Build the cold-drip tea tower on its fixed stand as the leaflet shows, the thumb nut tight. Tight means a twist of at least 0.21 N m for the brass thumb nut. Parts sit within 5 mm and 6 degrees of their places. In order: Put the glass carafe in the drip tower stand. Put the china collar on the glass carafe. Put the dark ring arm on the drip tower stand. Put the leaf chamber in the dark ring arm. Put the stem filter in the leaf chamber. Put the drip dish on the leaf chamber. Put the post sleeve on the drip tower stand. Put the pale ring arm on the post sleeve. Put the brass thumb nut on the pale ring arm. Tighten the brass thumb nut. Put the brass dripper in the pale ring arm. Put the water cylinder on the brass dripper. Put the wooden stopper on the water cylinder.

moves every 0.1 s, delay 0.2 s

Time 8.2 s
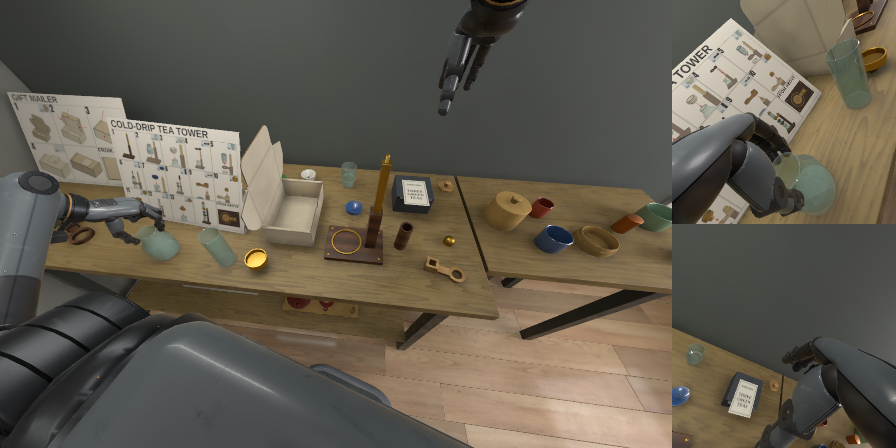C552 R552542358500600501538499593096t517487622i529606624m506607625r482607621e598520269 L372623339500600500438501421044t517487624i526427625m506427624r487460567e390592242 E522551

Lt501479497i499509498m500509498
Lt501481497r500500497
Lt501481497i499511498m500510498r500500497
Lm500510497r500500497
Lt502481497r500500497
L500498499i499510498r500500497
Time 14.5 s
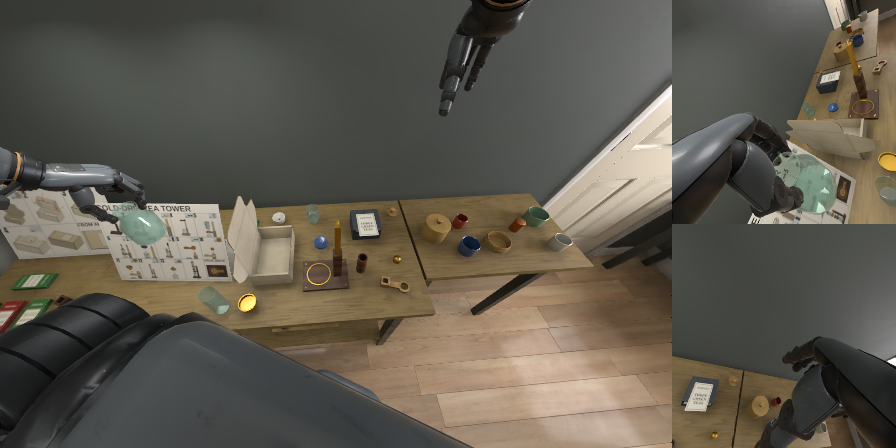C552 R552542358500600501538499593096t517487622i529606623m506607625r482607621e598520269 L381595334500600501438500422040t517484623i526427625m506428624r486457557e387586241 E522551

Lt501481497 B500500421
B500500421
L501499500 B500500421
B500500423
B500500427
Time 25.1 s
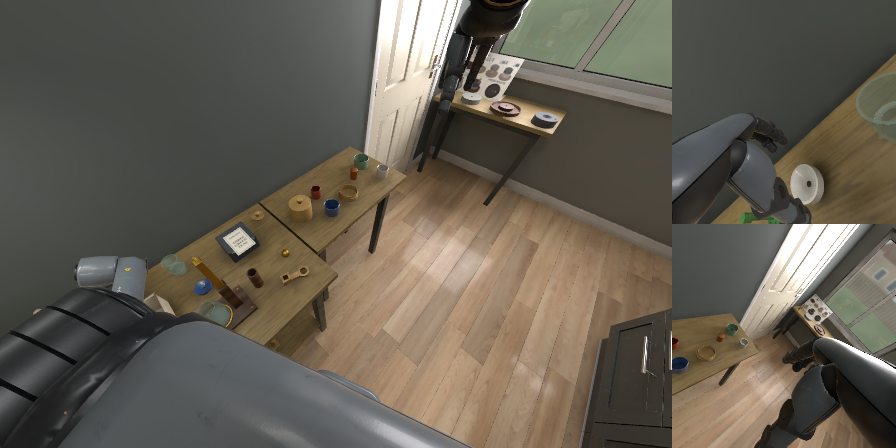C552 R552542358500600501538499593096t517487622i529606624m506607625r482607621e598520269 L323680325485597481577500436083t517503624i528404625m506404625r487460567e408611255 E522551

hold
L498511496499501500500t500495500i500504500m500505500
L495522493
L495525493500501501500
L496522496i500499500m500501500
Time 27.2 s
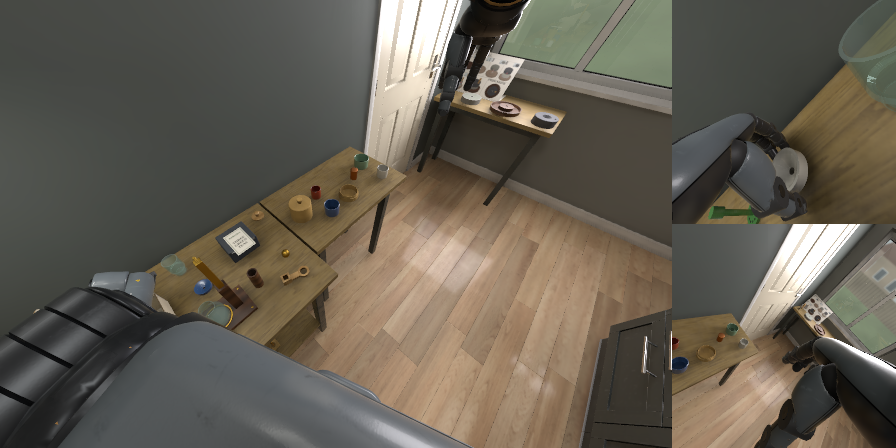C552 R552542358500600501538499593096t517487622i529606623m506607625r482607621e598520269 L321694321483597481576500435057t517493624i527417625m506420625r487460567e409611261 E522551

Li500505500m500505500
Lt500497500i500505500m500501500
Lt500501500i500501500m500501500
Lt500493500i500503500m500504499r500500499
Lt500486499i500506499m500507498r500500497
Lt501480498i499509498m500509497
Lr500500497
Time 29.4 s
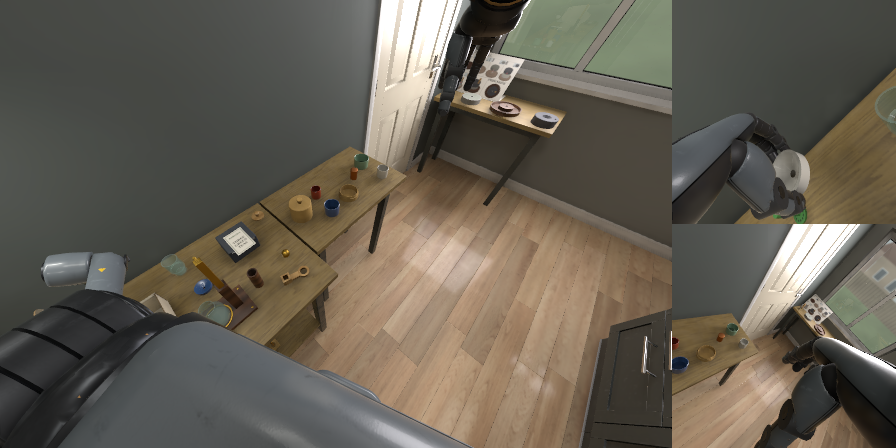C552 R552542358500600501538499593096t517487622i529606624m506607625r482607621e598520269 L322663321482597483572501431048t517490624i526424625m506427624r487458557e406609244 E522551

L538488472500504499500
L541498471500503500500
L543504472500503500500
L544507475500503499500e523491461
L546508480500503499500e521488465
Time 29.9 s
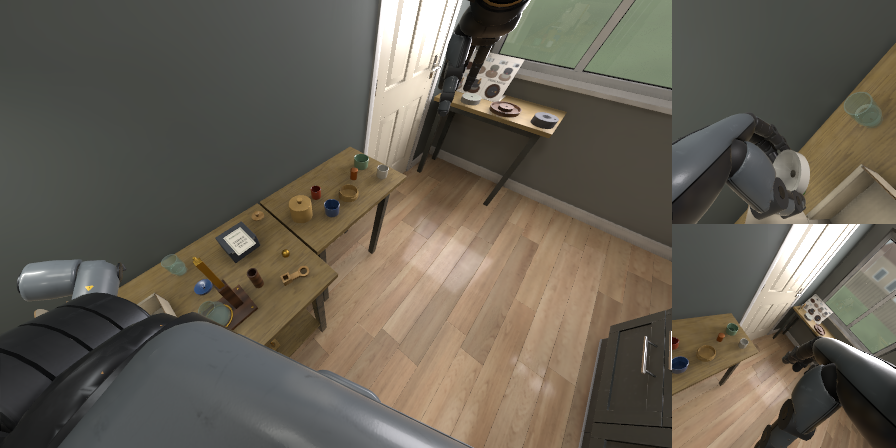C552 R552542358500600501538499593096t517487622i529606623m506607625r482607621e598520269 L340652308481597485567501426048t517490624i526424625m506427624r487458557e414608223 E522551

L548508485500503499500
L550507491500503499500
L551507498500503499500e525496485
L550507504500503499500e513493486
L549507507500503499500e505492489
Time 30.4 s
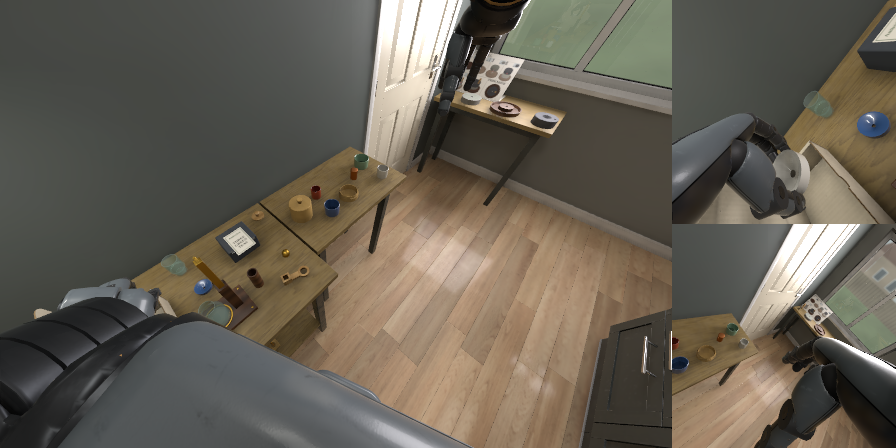C552 R552542358500600501538499593096t517487622i529606624m506607625r482607621e598520269 L366655299480597486563502422048t517490624i526424625m506427624r487458557e431605207 E522551

L545507508500503499500e503493493
L540507507500503499500e497494495
L535508506500503499500e489493496
L529508506e483493498
L521509504500501499500e483493500
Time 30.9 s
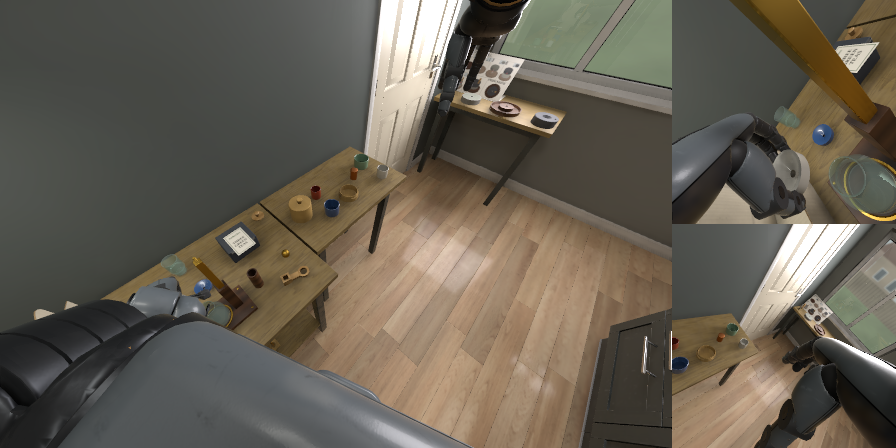C552 R552542358500600501538499593096t517487622i529606623m506607625r482607621e598520269 L391659302479597487558502419048t517490624i526424625m506427624r487458557e435602201 E522551

L514509502e485495501
L507505501500501499500
hold
L501500500
hold
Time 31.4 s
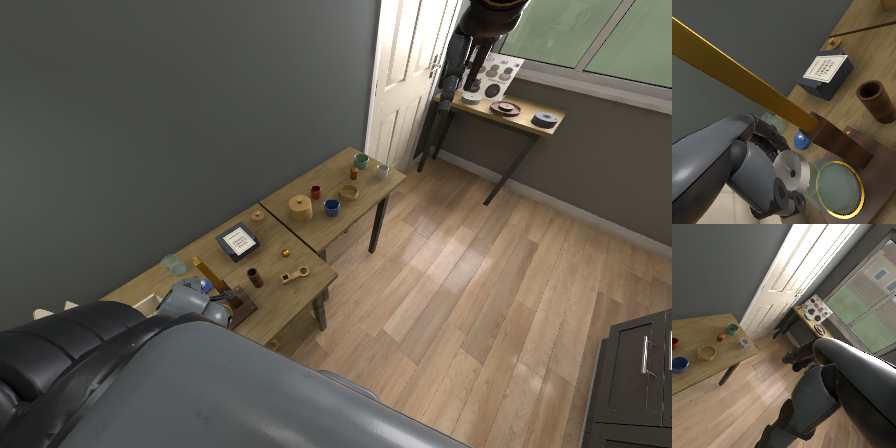C552 R552542358500600501538499593096t517487622i529606623m506607625r482607621e598520269 L401663304480597488556501417048t517490624i526424625m506427624r487458557e428599201 E522551

hold
L500502500499500500500e495499502
L499505499498500500500e490498503
L499506499e489497502
L500505500e490497502
L501505500e491497502
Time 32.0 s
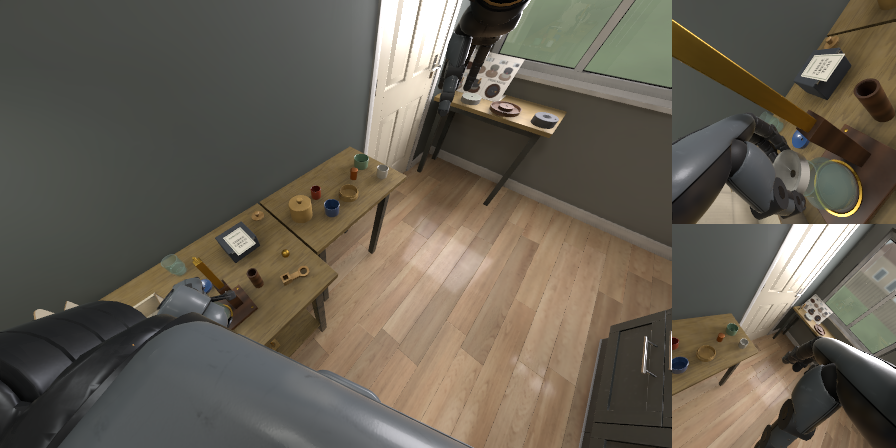C552 R552542358500600501538499593096t517487622i529606623m506607625r482607621e598520269 L401664303480597486556500417048t517490624i526424625m506427624r487458557e425598202 E522551

L501505499e491497502
L500505499e491497502
L500505500e492497503
L500506500e496499502
L500505500e499501502
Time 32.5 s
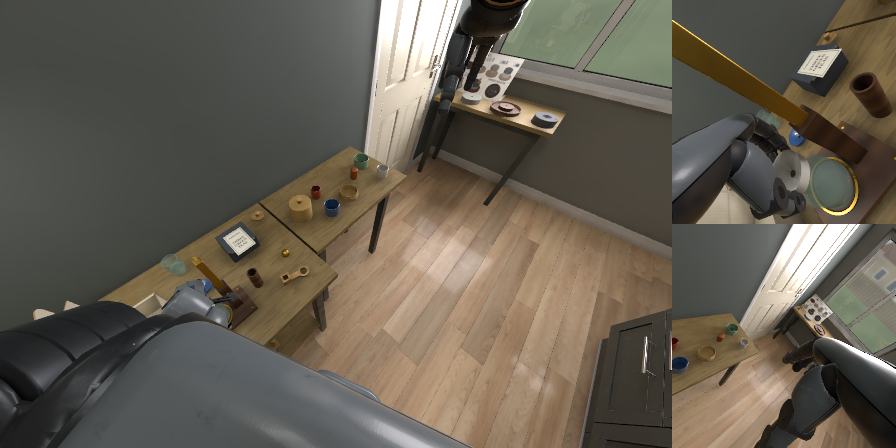C552 R552542358500600501538499593096t517487622i529606623m506607625r482607621e598520269 L401667303480597486556500417048t517490624i526424625m506427624r487458557e420597203 E522551

L500503500
L500502500
L500502500
L500502500
hold
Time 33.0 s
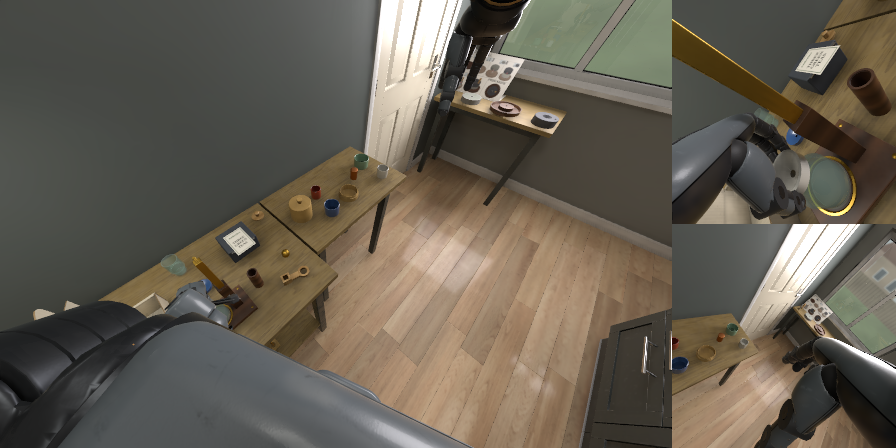C552 R552542358500600501538499593096t517487622i529606623m506607625r482607621e598520269 L401669303480597486556500417048t517490624i526424625m506427624r487458557e419597203 E522551

L500500500
hold
L500500500
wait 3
Lt501486499i500507499m500507499r500499500
Lt500496500i500502500m500502500r500499500
Lt500501500i500499500m500499500r500501500
Lt500501500i500499500m500499500r500501500
Lt500502500i500498500m500498500
Lt500502500i500497500m500498500
Lt500505500i501492500m500491500r500500502
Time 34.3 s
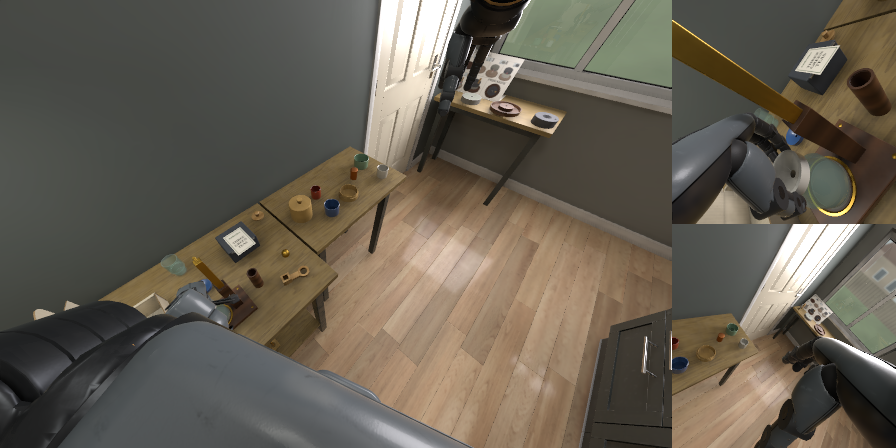C552 R552542358500600501538499593096t517487622i529606623m506607625r482607621e598520269 L401670303480597486556500417052t517493624i526423625m506425625r487458557e419597203 E522551

Lt500508500i501488500m500485500r500501505
Lt500505500r500501505
Lt500501500r500501506
Lr500501505
Li500499500
Lt500499500r500500502
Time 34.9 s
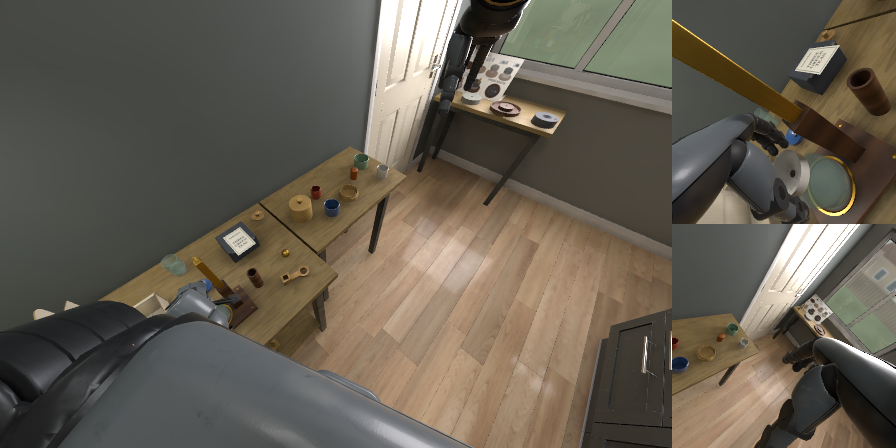C552 R552542358500600501538499593096t517487622i529606623m506607625r482607621e598520269 L401670303480597486556500417072t517499624i527410625m506410625r487459562e419597203 E522551

hold
hold
L500489499r500500501
L498477500
L489468501501500499500
L479464503501500498500
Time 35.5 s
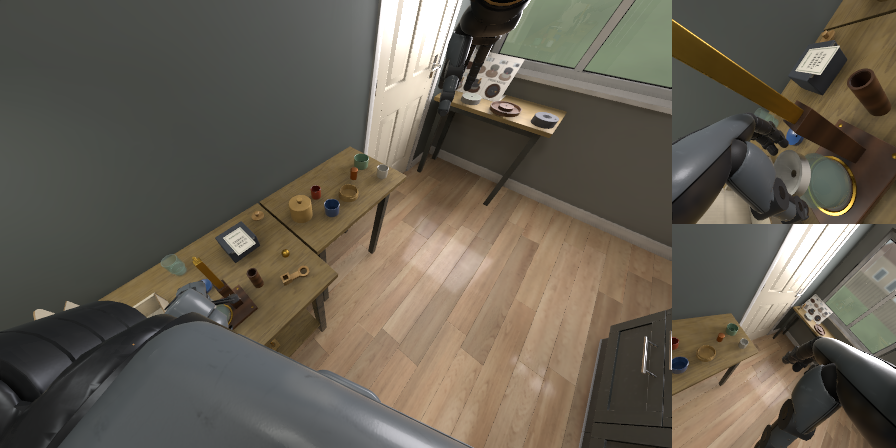C552 R552542358500600501538499593096t517487622i529606624m506607625r482607621e598520269 L401668303480597486556500417072t517498624i528410625m506409625r487460566e419596203 E522551

L472464508502500497500
L466465513502500497500e490498505
L463467516502500498500e501512510
L464468516502500498500e503519516
L464469516501500498500e491511518
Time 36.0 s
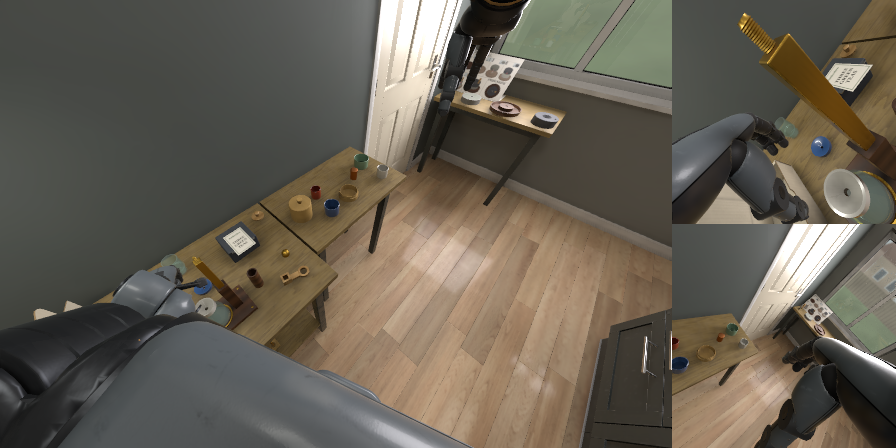C552 R552542358500600501538499593096t517487622i529606624m506607625r482607621e598520269 L389649307484598489556500417072t517498624i528410625m506409625r487460567e413591203 E522551

L465468517502500498500e478499519
L470465521502500498500
L477464524502500498500
L489463527502500498500
L501462530502500498500
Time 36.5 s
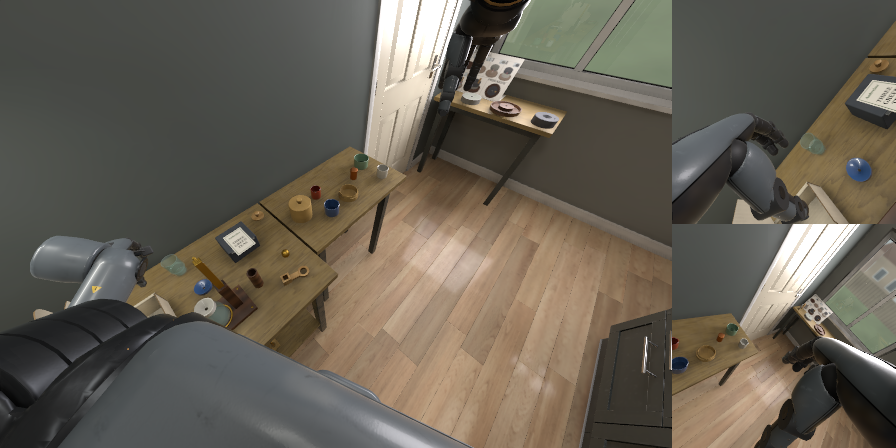C552 R552542358500600501538499593096t517487622i529606623m506607625r482607621e598520269 L370631317489599492556500417072t517498624i528410625m506409625r487460567e406594213 E522551

L513464531502500498500
L521467531502500498500
L524468531502500497500e483495535
L524469530502500497500
L523472528502500498500e485490533
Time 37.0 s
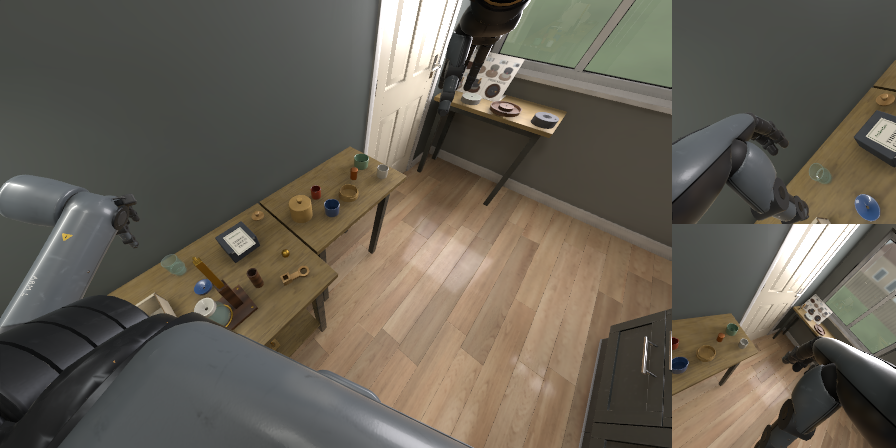C552 R552542358500600501538499593096t517487622i529606623m506607625r482607621e598520269 L373611334494600496556500417072t517498624i528410625m506409625r487460567e394593230 E522551

L522476525501500498500e486486530
L519480522501500498500e491489527
L516484519502500498500e495493524
L513491515
L510496511
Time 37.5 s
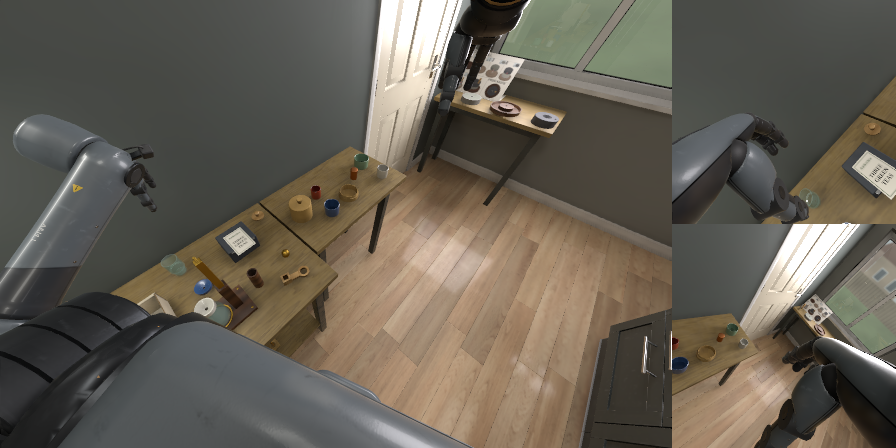C552 R552542358500600501538499593096t517487622i529606623m506607625r482607621e598520269 L385596349498600499556500417072t517498624i528410625m506409625r487460567e387587248 E522551

L505499506
hold
hold
hold
hold
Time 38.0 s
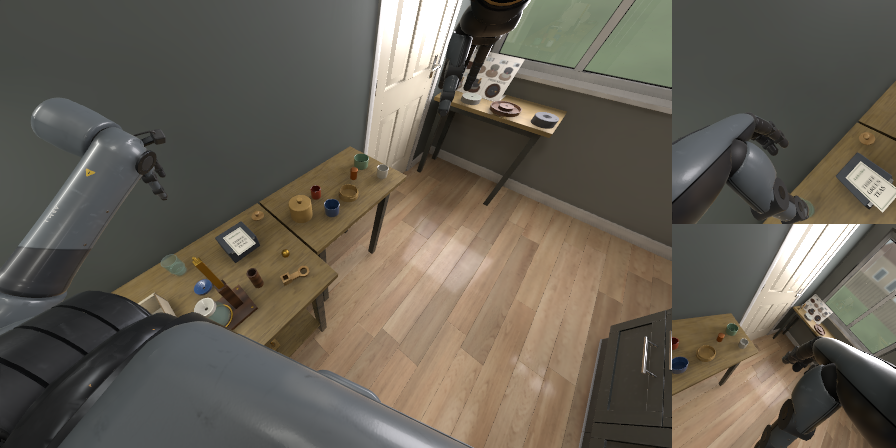C552 R552542358500600501538499593096t517487622i529606623m506607625r482607621e598520269 L389594355499600500556500417072t517498624i528410625m506409625r487460567e386586254 E522551

hold
B496500497
B489500491
B480500485
B472501479
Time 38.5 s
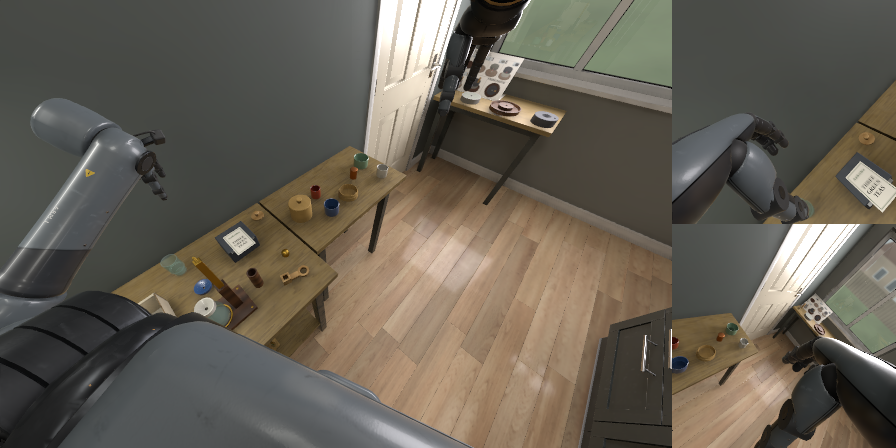C552 R552542358500600501538500593096t517487622i529606623m506607625r482607621e598519269 L389594354499600500556500417072t517498624i528410625m506409625r487460567e386586253 E522551

R500497493 L500497495 B465501473
B458501468
B452502465
L500500499 B447502460
B442502457
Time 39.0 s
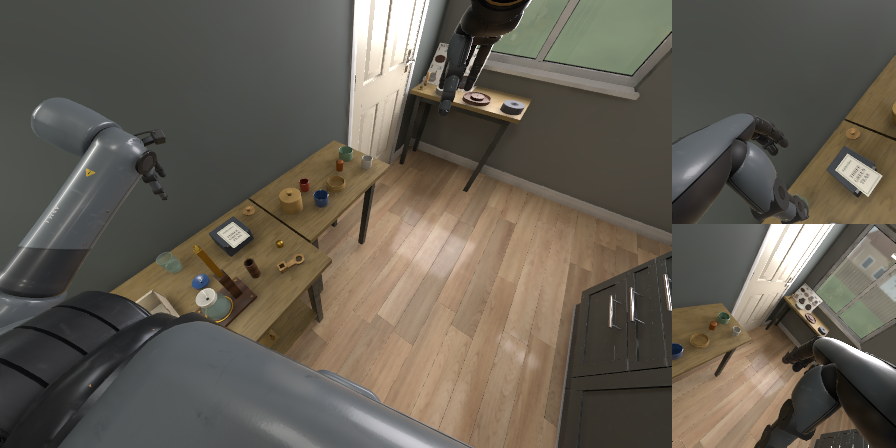C552 R552542358500600501538499593096t517487622i529606623m506607625r482607621e598520272 L389594355499600500556500417072t517498624i528410625m506409625r487460567e386586255 E522551

B437503455
B434503451
L499499498 B432503450
R500499499 B431503449
B430504448
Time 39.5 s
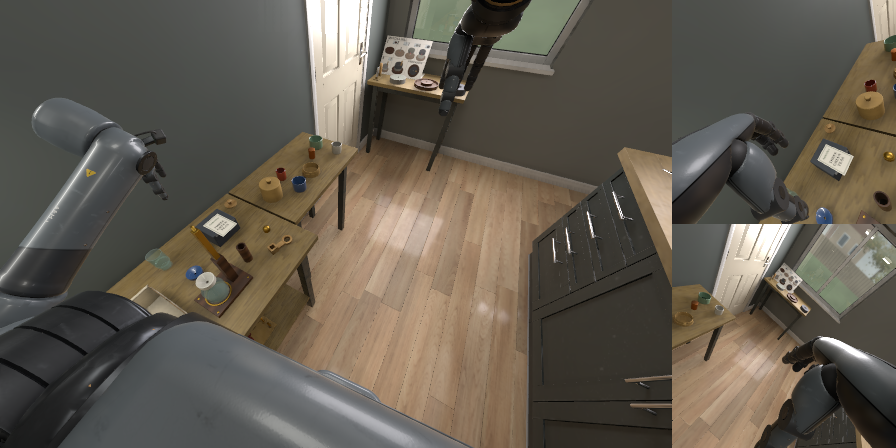C552 R552542358500600501538499593096t517487622i529606623m506607625r482607621e598520274 L390594355499600500556501417072t517498624i528410625m506409625r487460567e386586256 E522551

B431504449
R499500500 B433503452
B436503454
B439503455
B443503458
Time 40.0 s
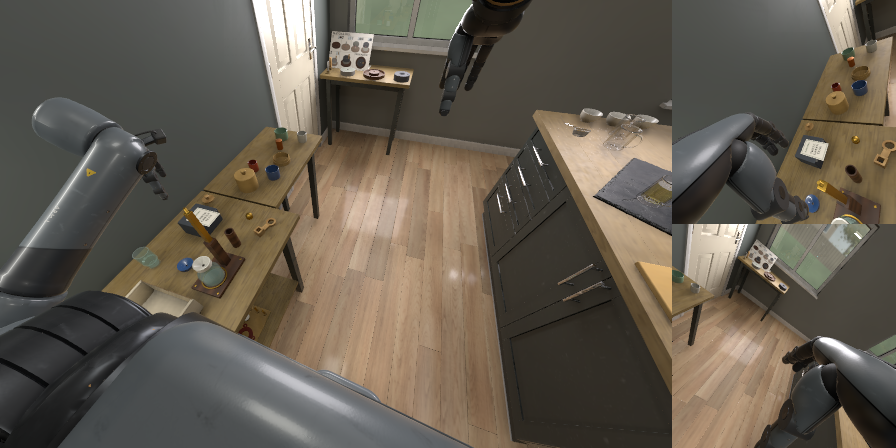C552 R552542358500600501538499593096t517487622i529606623m506607625r482607621e598520274 L390593355499600500556501417072t517498624i528410625m506409625r487460567e386586256 E522551

B448502463
B454502468
B461502472
R499501503 B468501477
B475501484
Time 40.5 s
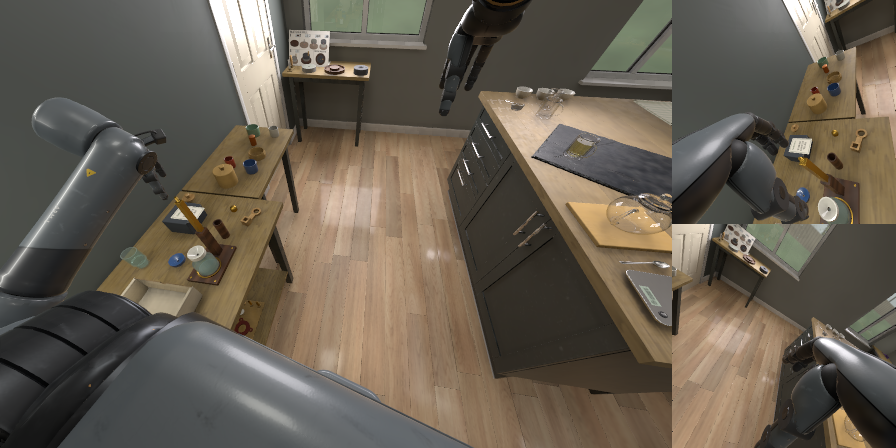C552 R552542358500600501538499593096t517487622i529606623m506607625r482607621e599520273 L390593355499600500556501417072t517498624i528410625m506409625r487460567e386586256 E522551

L499501502 B483501489
R500501503 B492501493
R500501503 B498501499
B500501506
L501501502 B501501514
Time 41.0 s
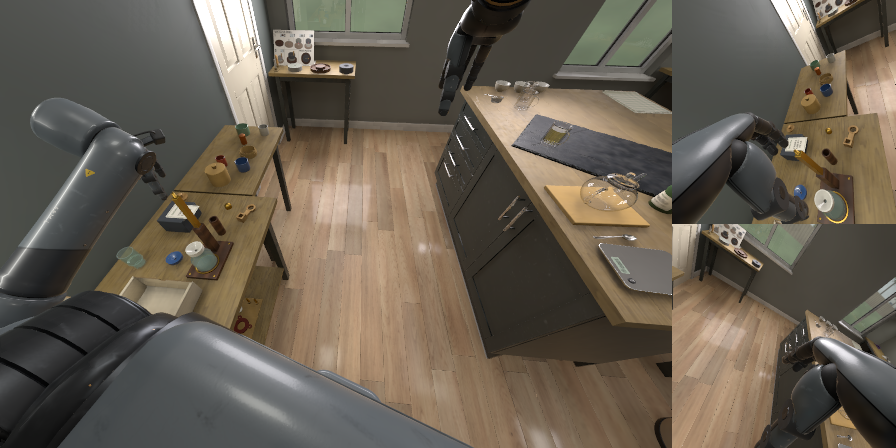C552 R552542358500600501538499593096t517487622i529606623m506607625r482607621e598520270 L389593355499600500556501417072t517498624i528410625m506409625r487460567e386586255 E522551

B501501523
R497499498 L498500498500500499500 B500501531
B500501539
L498500498 B500501547
R499500501 B500501553
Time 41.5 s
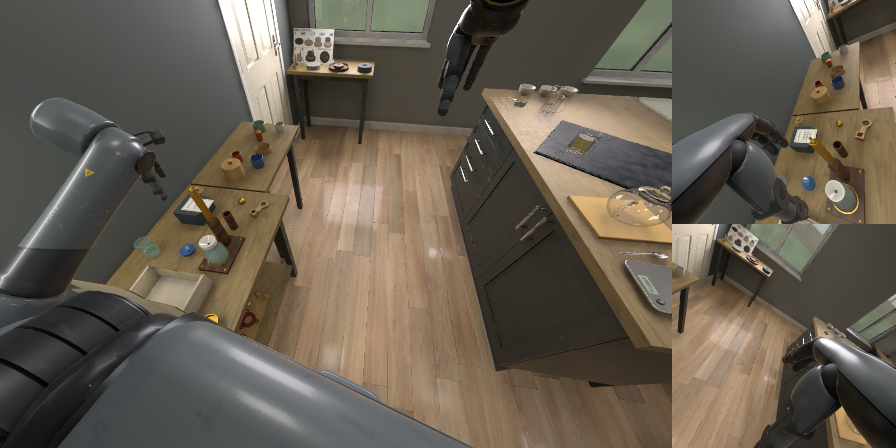C552 R552542358500600501538499593096t517487622i529606623m506607625r482607621e598520267 L389594354500600500556500417072t517498624i528410625m506409625r487460567e386586256 E522551

B500501559
B499501564
L499499499 B499501569
B500501574
R498499499 B500501577
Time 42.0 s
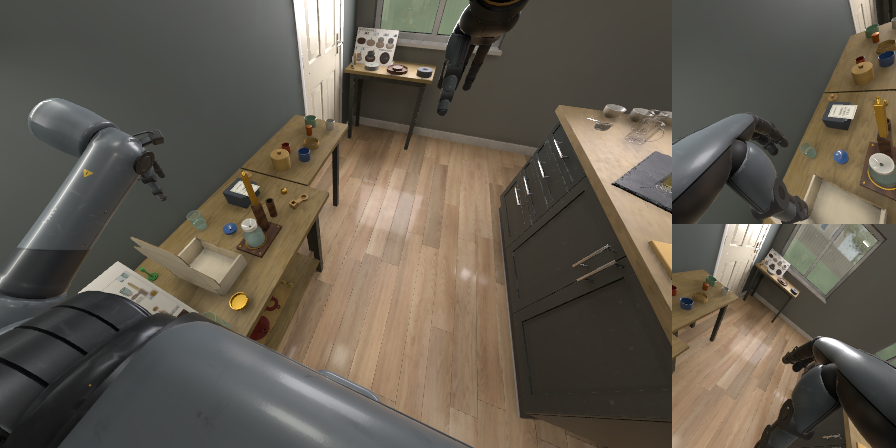C552 R552542358500600501538499593096t517487622i529606623m506607625r482607621e599519266 L389594354500600500556500417072t517498624i528410625m506409625r487460567e387586256 E522551

B499501579
L500500500 B499501581
B499501582
B499501581
B499501581
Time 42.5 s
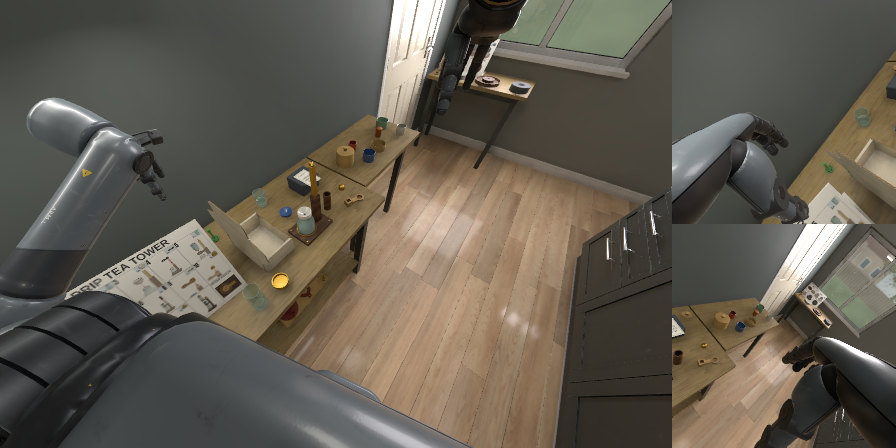C552 R551542358500600501538499593096t517487622i529606623m506607625r482607621e599519266 L389594354500600500556500417072t517498624i528410625m506409625r487460567e387586257 E522551

B499501580
B499501577
B499501573
B499501568
R501500499 B499501563
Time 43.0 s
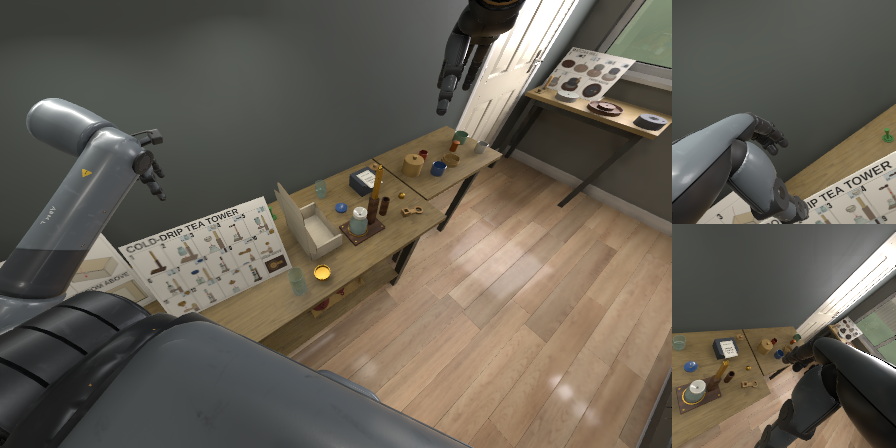C552 R551542358500600501538499593096t517487622i529606623m506607625r482607621e599519266 L389594354500600500556500417072t517498624i528410625m506409625r487460567e387586257 E522551

B499501558
B499501552
L501500500 B499502545
B499502537
R502500499 L502499501 B499502530
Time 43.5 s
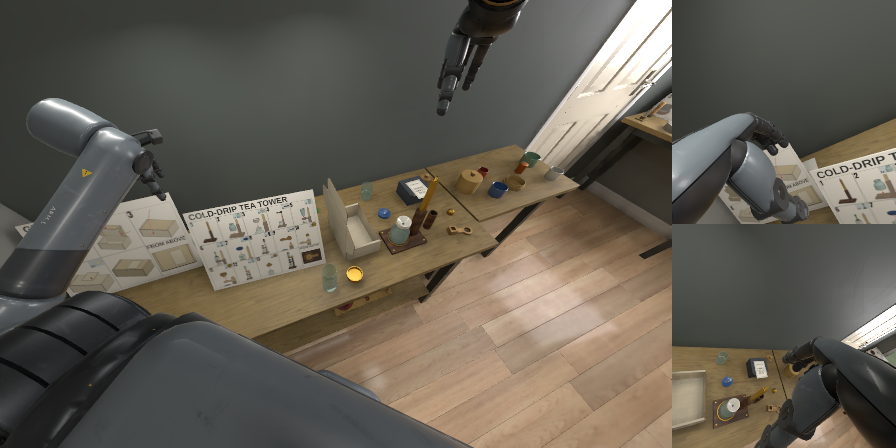C552 R551542358500600501538499593096t517487622i529606623m506607625r482607621e599519267 L389594354500600500556500417072t517498624i528410625m506409625r487460567e387586256 E522551

B499502523
B499502515
R502500500 L501500500
hold
hold
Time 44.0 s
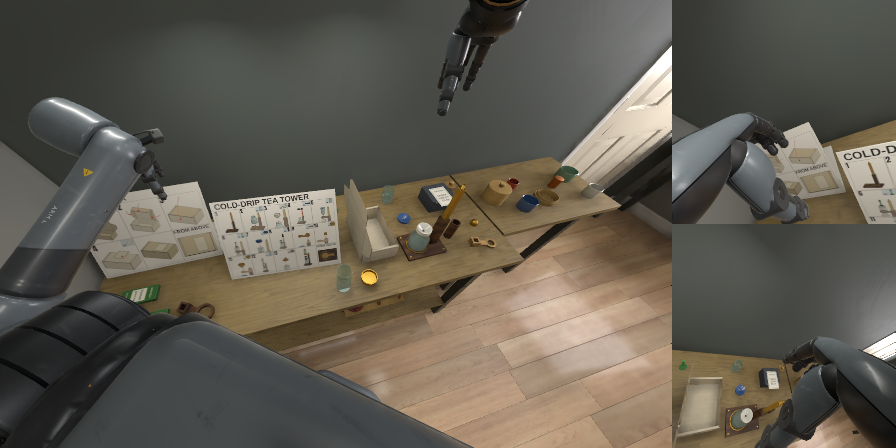C552 R552542358500600501538499593096t517487622i529606623m506607625r482607621e598520269 L389594354500600500556500417072t517498624i528410625m506409625r487460567e386586254 E522551

hold
hold
hold
hold
B500500500 E506499
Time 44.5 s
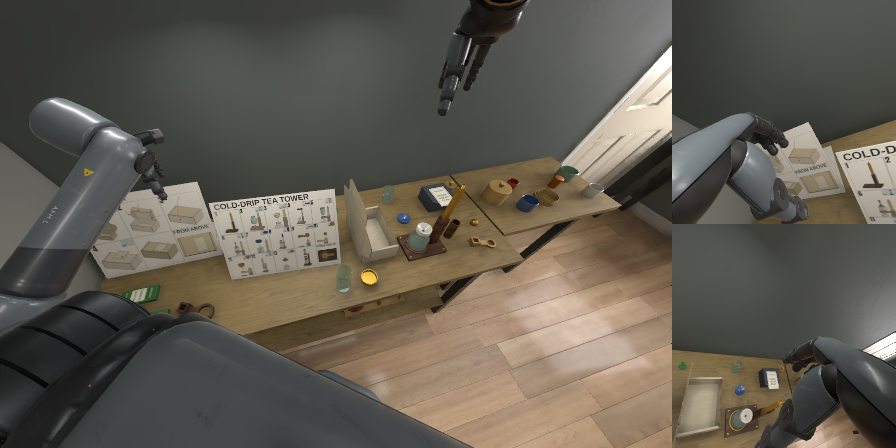C552 R552542358500600501538499593096t517487622i529606623m506607625r482607621e598520269 L389594355500600500556500417072t517498624i528410625m506409625r487460567e386586254 E522551

E527495
E557489
E584484
E595482
E584484
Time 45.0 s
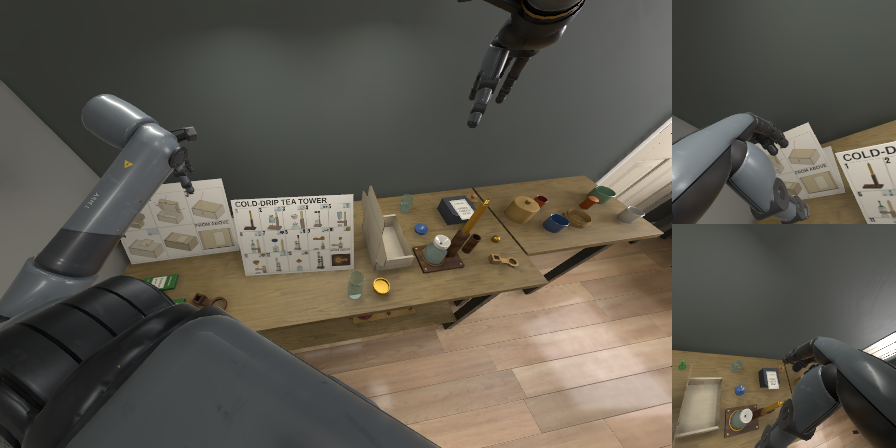C550 R570543349500600501551499586096t517487622i529606623m506607625r482607621e603520254 L409594369500600500543500410072t517498624i528410625m506409625r487460567e391587270 E530550

E554490
hold
hold
hold
hold
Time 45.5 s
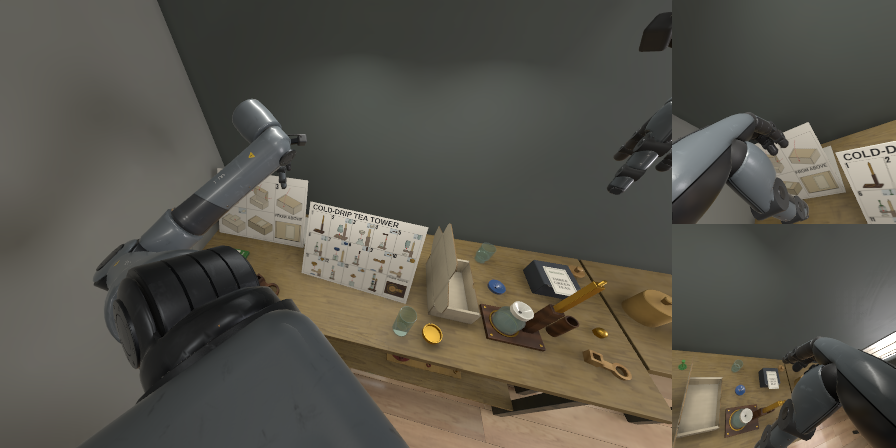C546 R607544317500600501577499564096t517487622i529606623m506607625r482607621e605522217 L462596391500600500510500401072t517498624i528410625m506409625r487460567e411588304 E550546

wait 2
L495509497500502498500t500498500i500503500m500503500
L490520494500505497500t500495500i500505500m500505500
L485529491501508495500
L481535490501510494500t500495500i500503500m500504500
L479540489500510493500t500496500i500502500r500500499
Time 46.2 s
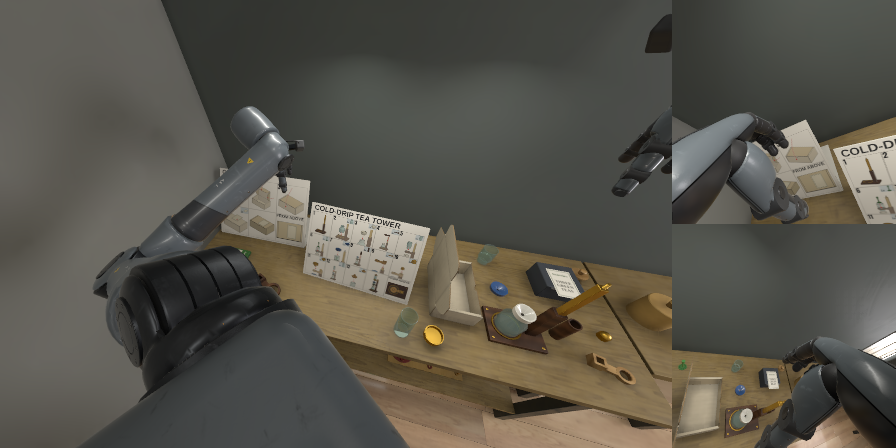C546 R607544317500600501577499564096t517487622i529606623m506607625r482607621e605522216 L461600390502600500506500400068t517496624i527412625m506412625r487460567e411591299 E550546

L478543488499511493500t500499500i500501500m500501500r500500499
L478544488499511493500t500496500i500503500m500503500
L478544488499511493500t500501500i500501500m500500499r500500501
L478544489499511493500i500499500m500499500r500500501
L477544489499511493500t500501500i500499500m500499500
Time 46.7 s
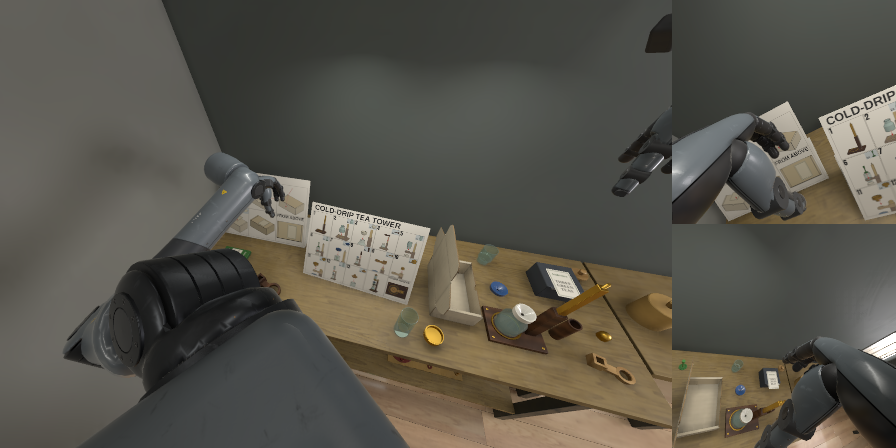C546 R607544317500600501577499564096t517487622i529606623m506607625r482607621e605522216 L450623383515599497486500401059t517491624i527415625m506415625r487460566e410598278 E550546

L477544488498511493500i500499500
L478543489498511493500
L478544489497511493500
L478544489497511494500
L478543490497512494500
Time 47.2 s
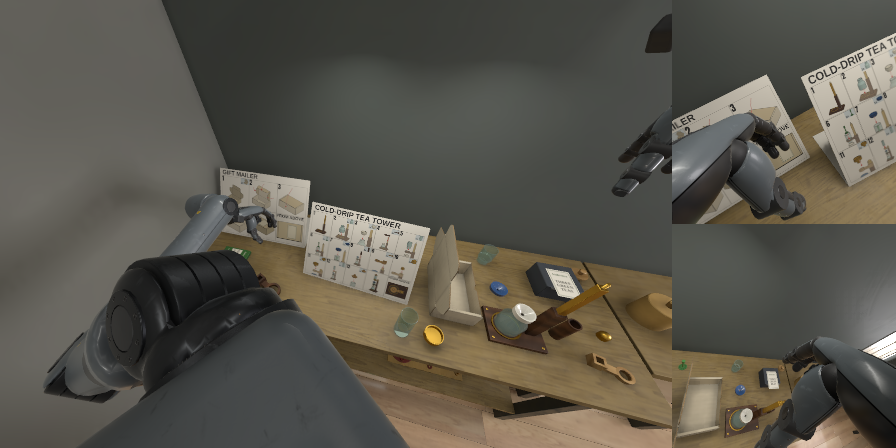C546 R607544317500600501577499564096t517487622i529606623m506607625r482607621e605522216 L438647376528596490465500406059t517491624i527415625m506415625r487460567e411599270 E550546

L478543490497512495500
L480540491497510495500
L483537491496509496500
L486532493497508497500
L488527494498507498500
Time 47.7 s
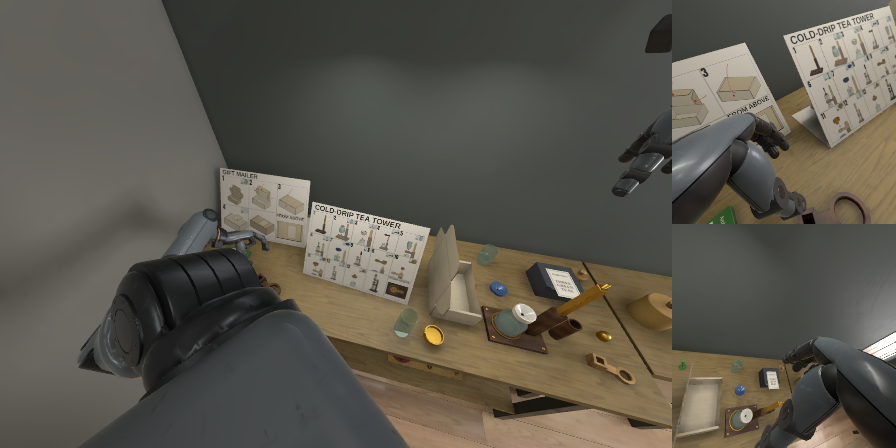C546 R607544317500600501577499564096t517487622i529606623m506607625r482607621e605522216 L426671370536591477446501416059t517491624i527415625m506415625r487460567e414602280 E550546

L492521496498504499500
L495515498499502500500
L497509498
hold
hold
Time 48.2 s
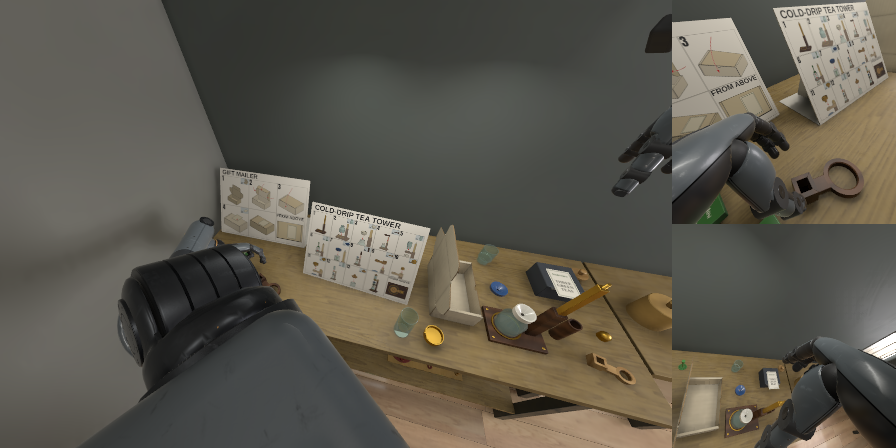C546 R607544316500600501577499564096t517487622i529606623m506607625r482607621e605522216 L421684367538588470437501422059t517491624i527415625m506415625r487460567e419604293 E550546

hold
L501510496499500500500t500497500i500503500m500503500
L503519492t500495500i500505500m500505500
L506521492m500505500
L507518493t500498500i500501500m500501500
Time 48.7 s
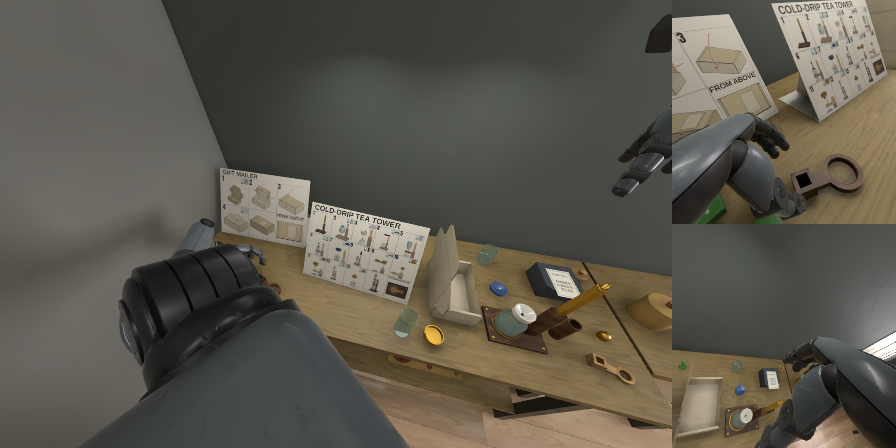C546 R607544317500600501577499564096t517487622i529606623m506607625r482607621e605522217 L421687366537588470437500422058t517491624i527416625m506416625r487460567e420604294 E550546

L506514495t500492499i500504499m500504499r500500498
L505511496t500499500i500501500m500501500r500500499
L503506498t500493499i500505500m500505499r500500498
Lt500502500i500499500m500499500r500500501
Lt500502500i500499500
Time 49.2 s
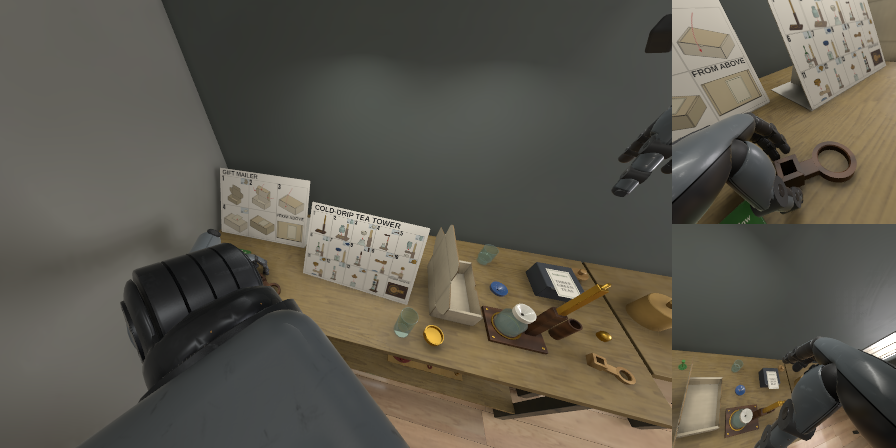C546 R607544317500600501577499564096t517487622i529606623m506607625r482607621e605522216 L424696362537588469437500422045t517483623i526422624m506422624r487460566e423607295 E550546

hold
Lt500498500i500503500m500502500
Lt500495500i500505500m500504500
hold
Lt500496500i500504500m500504500
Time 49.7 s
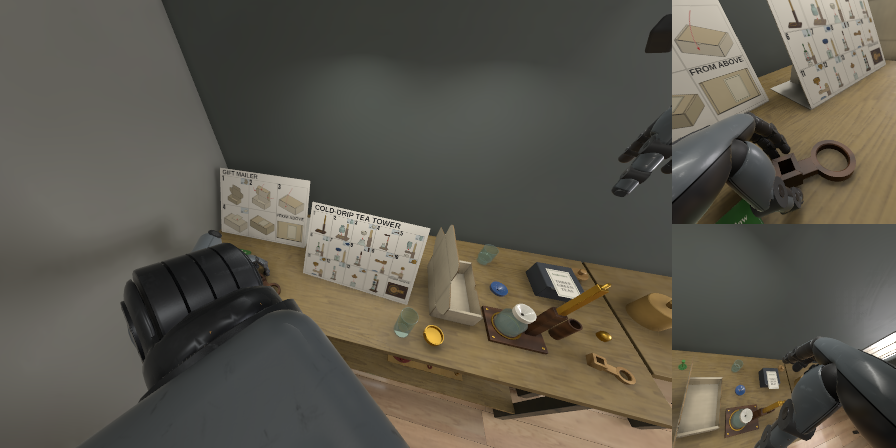C546 R607544317500600501577499564096t517487622i529606623m506607625r482607621e605522216 L424696362537588469437500422045t517484623i526422624m506422624r487460567e423607295 E550546

Lt500497500i500504500m500504500
Lt500497500i500504500m500504500
Lt500497500i500504500m500504500
Lt500497500i500504500m500504500
Lt500497500i500504500m500504500
